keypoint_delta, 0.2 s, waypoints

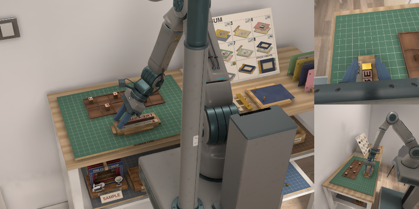R -152 1059 1309, -59 78 -22, -33 1 94, 38. Base. Camera 1932, 0 60 80, 100 1 0

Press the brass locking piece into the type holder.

R503477500500500501500500501 B500500500
